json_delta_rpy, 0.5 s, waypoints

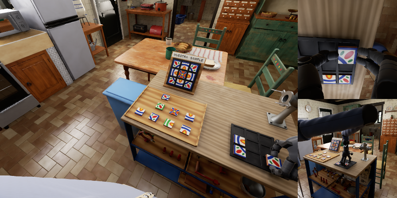R 557 -388 40, -2 0 -100, -100 0 2, 48, tips 0 -35 161, 15 35 164, -15 35 164. Base. Camera 127 30 646, 62 33 -71, 46 -89 -1

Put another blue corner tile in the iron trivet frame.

{"arm": {"position": {"x": 2.1, "y": -2.4, "z": -12.8}, "grip": 0.22, "thumb": {"thumb_x": 0.0, "thumb_y": 4.1, "thumb_z": -1.0}, "index": {"index_x": 0.0, "index_y": -3.5, "index_z": -0.3}, "middle": {"middle_x": 0.0, "middle_y": -3.6, "middle_z": -1.1}}}
